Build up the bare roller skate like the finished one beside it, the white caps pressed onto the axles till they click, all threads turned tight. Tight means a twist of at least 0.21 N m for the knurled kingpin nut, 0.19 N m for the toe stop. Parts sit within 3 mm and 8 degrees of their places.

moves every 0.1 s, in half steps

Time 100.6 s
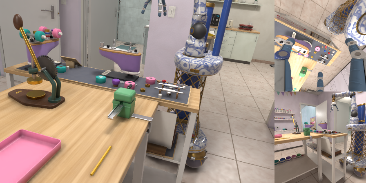C523 R531521593500600501594500467142t500418647i571541647m429541647e599461638

hold
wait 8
R502502496
R509512482501500498500t500506500i495497500m505497500
R521522464504498497500t500512500i490494500m510494500
R534534443505496498500i490494500m510494500
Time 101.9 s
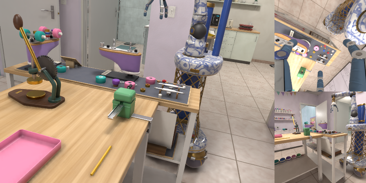C523 R534524587501600503595499468131t500427647i564537647m436537647e600460634

R545544431505496498500t500509499i491495499m509495499
R554550422504496497500t500506500i491495500m509495500
R563556418505494496500t500506500i490495500m510495500
R571558419505494496500t500506500i490494500m510494500
R578556423504492497500t500507500i490494500m510494500e533508454
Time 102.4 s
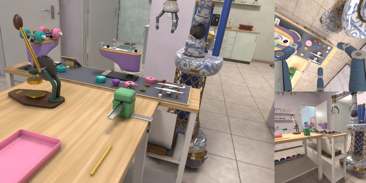C523 R552540566504600508596498473102t500437647i550529647m450529647e609461614

R583554430501492498500t500507500i490494500m510494500e533508467
R589554436501492498500t500508500i490494500m510494500e532508474
R594552440501492498500t500508500i490494496m510494496e531506480
R597550447498490499500t500509500i490494492m510494492e532506482
R601548453498490499500t500509500i489494488m510494489e533506488
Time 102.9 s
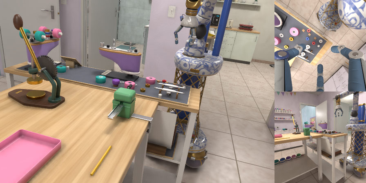C523 R577554550503599510598498482070t500449647i534520642m466520642e618463606

R605546457498490499500t500509498i490494489m510494489e534508491
R609544464496490498500t500511493i490494493m510494493e534508495
R610540469496488500500t500512489i492495497m509495496e534506500
R612538475496488500500t500513488i497499499m502499499e536506500
R614538475494488499500t500511492i497498500m504498500e538508500
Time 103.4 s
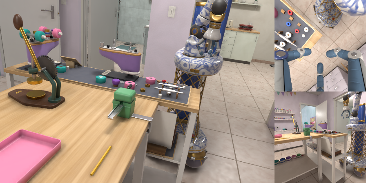C523 R608566540502600508600499492041t500467635i523513633m477513633e629466604

R615538478494488499500t500508496i498499500m502499500e542512497
R614538480494488499500t500506499e546516494
R614538480496488500500t500500501i499499499m501499499e549520492
R615538478496490498500t500501500i489494494m511494494e551526488
R615538474495490497500t500503500i499500500m501500500e553530485
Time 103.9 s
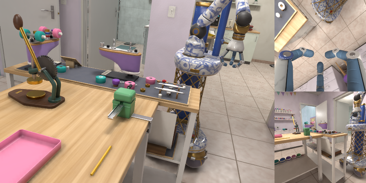C523 R639578534500600504600500503028t500473633i517510630m483510630e643471601

R613538473494488499500i501501501m499501501e556536484
R611540472496488500500e556542479
R610540469496490498500e555548477
R610542465496490498500e554552474
R609542464496492498500e550558472
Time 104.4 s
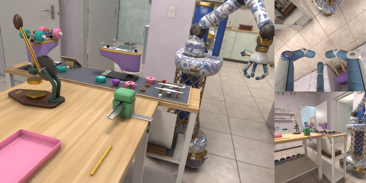C523 R670589526499600502599501513031t500477633i520512632m480512633e659484595

R605542462496492498500e549564471
R600542464497492496500e542566470
R589538467497494496500
R576532470496496498500
R559522477
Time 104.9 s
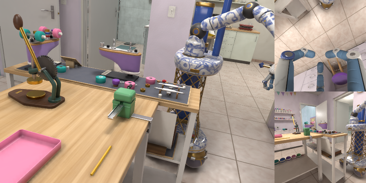C523 R695600517499600501598501518031t500477633i520512632m480512633e670502587

R541516481499498497500
R522508489499498497500
hold
hold
hold
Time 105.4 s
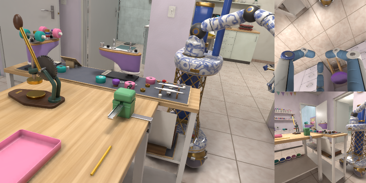C523 R699602515500600500598500519031t500477633i520512632m480512633e672507585

hold
hold
hold
R499498497
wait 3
R500494500
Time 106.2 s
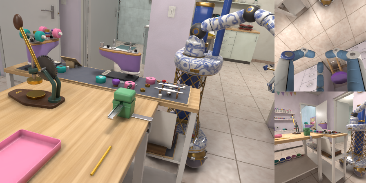C523 R699601515500600500598500519031t500477633i520512632m480512633e672507585

R500480500e504484505
R499466502e505468503
R499458502e502458501
R500456500e500458500
R500460500e500460500
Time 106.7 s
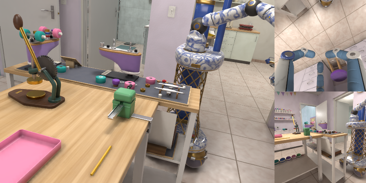C523 R699591515500600500598500519031t500477633i520512632m480512633e672499585

R500476500e501474498
hold
hold
hold
hold
hold
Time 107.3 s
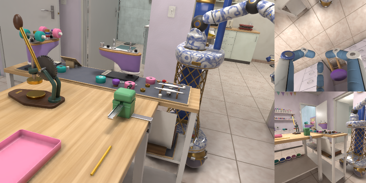C523 R699589515500600500598500519031t500477633i520512632m480512633e672495585

B500498500
B500493500
B501485500
B502477500
B502469500
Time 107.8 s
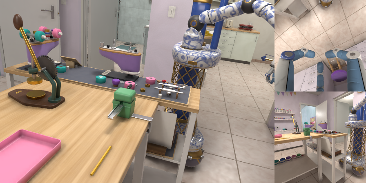C523 R691589517500600500598500519031t500477633i520512632m480512633e666495587

B502461500
B503455500
B503449500
B503444500
B504440501
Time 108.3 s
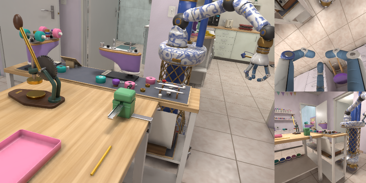C523 R665589525500600500598500519031t500477633i520512632m480512633e641495594

B504437501
B504434500
B504433500
B504433500
B504434500
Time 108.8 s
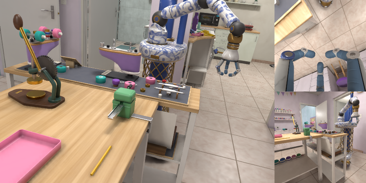C523 R629589535500600500598500519031t500477633i520512632m480512633e606495604

B504436500
B503439500
B503443500
B503448501
B503453501
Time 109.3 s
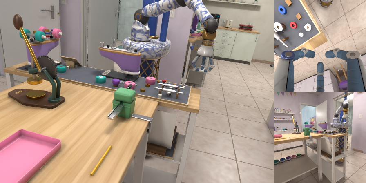C523 R598589543501600500598499519031t500477633i520512632m480512633e574495613

B502460500
B502467500
B502475500
R500500500 B501483500
B500491500
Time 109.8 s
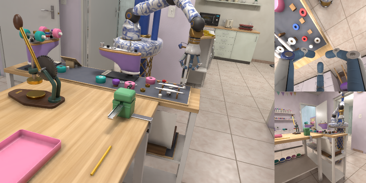C523 R584589547501600500598499519031t500477633i520512632m480512633e558495617

hold
hold
hold
hold
R491520504
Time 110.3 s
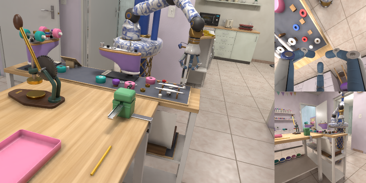C523 R584590548500600500598500519031t500477633i520512632m480512633e557495618

R482542509
R479552510
R482554509
R488542505
R494526503
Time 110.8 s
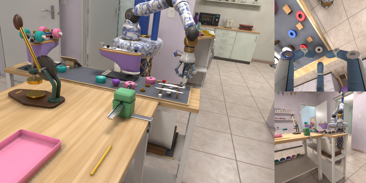C523 R580603550500600500598500519031t500477633i520512632m480512633e557498616

R497514501
R500508500
R500504500
hold
hold
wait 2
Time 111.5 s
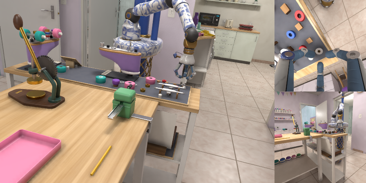C523 R579604550500600500598500519031t500477633i520512632m480512633e558499616

R502516496500510500500
R501532494500518500500
R502538492500516500500e512536495
R501540494500514500500e510536494
R501532498
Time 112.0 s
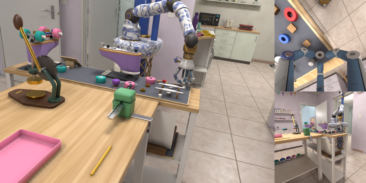C523 R580613548500600500600500507031t500477633i520512632m480512633e560506614

R500520500
R500510500
R500506500
hold
hold
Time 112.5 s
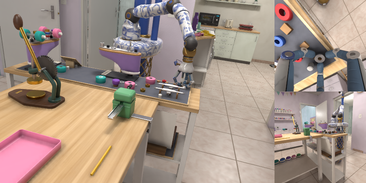C523 R580616548500600500600500506031t500477633i520512632m480512633e560508613

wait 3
Rt500505500i496497500m504497500
hold
Ri496497500m504497500
Rt500504500i496498500m501500500
Rt500500499i498499499m502499499
Rt500502498i496498497m505497497
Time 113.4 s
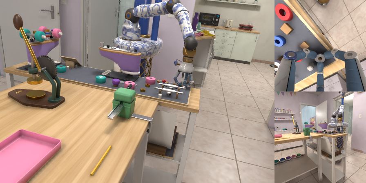C523 R580616548500600500600500506023t500481633i516510633m482511633e560508613

Rt500503496i494496495m507495495
Rt500503498i496497497m506496496
hold
Rt500502499i497498498
hold
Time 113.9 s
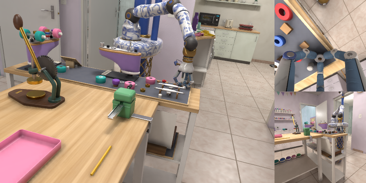C523 R580616548500600500600500506022t500481632i516509632m483510633e560508613

Ri496498498m506496496
R497490501
R495474502t500503498i495497497m507495495
R483456502500502500500i494497497m507494495
R467440503t500504498
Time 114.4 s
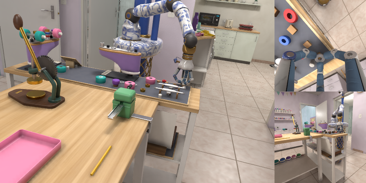C523 R578611548500600500600500506021t500481632i516509632m484509632e559504614

R445428505500502500500
R423422510500504500500m506497497e473426522
R406422512501504503500i495497497
R400424511501506503500
R395426511502506501500
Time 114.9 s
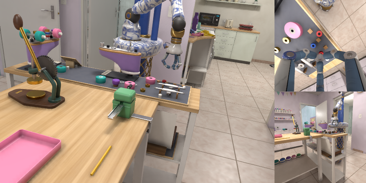C523 R557590551500600499600500502020t500481632i515509632m484509632e549483619

R394426513502506501500e451436520
R396426514502506501500e452442523
R396426514501506503500e450446523
R394428513501504503500e448450522
R393428514501504503500e446456522
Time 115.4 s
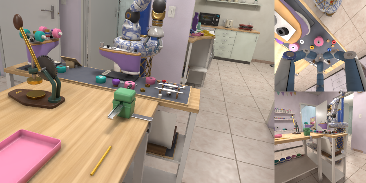C523 R528570555501600499600499497020t500481632i515509632m484509632e534466626

R395434515502506501500e448462522
R400444515e452468518
R408458513501504503500e460476513
R421474513e467484508
R440486512e476490503
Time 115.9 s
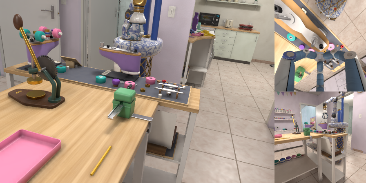C523 R502557559501600500600499493020t500481632i515509632m484509632e521458630

R459494506500502500500e487496500
R476498503i496496497m506496496
R486500502
R493500501
hold
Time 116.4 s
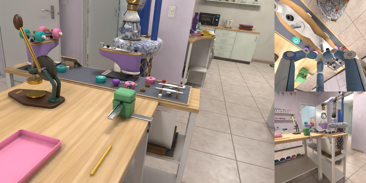C523 R495556560501600500600499492020t500481632i516508632m484509632e519458630

hold
hold
hold
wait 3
Ri495498497m505495496
hold
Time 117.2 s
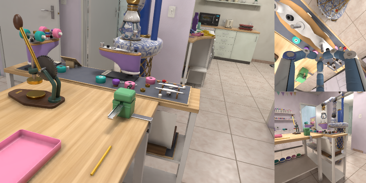C523 R496556560501600500600499492020t500481632i516507631m484509632e519458630

hold
R499500502
hold
hold
hold
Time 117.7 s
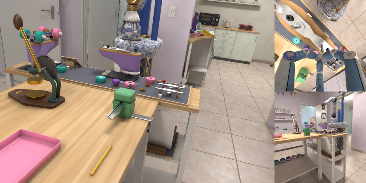C523 R496556561501600500600499492020t500482631i515508631m483508632e519457630

R502502501498500495500
R501504503498500487500
R500506504497500485500
R501506503496500487500
R503506504496500487500t500503499i496498498m507496495
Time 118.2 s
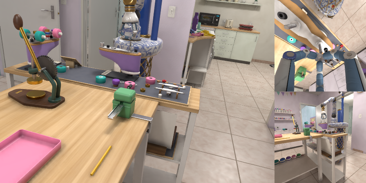C523 R496558561512599497599488492020t500482631i515508631m483508632e515456630

R501506503497500485500
R499506502497500485500
R501506503497500485500
R502504505497500485500
R500504504496500487500
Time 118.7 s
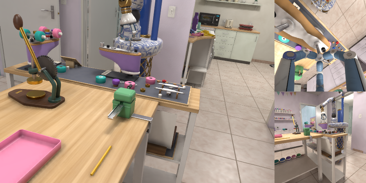C523 R497559562526596494596474493020t500482632i515508632m483508632e510456629

R499508502496500491500
R500510500498500495500
R500508500
R500508500
R500506500
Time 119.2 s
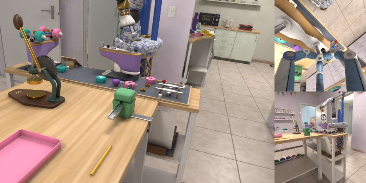C523 R497562562529595492595470493020t500482632i515508632m483508632e509456627

R500506500
R500506500
R500508500
R500508500
R500510500
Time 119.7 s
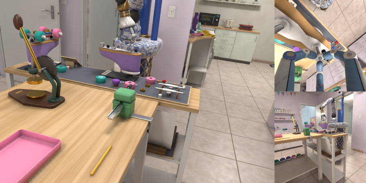C523 R497564562529595492595470493020t500482632i515508632m483508632e509457626

R500510500
R500510500i496497497m508497495
R500510500
R500510500
R500510500e509506491
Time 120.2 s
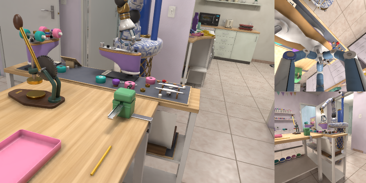C523 R497567562529595492595470493020t500482632i515508632m484508632e509458625

R500510500
R500510500
R498510499
R500510500
R500510500
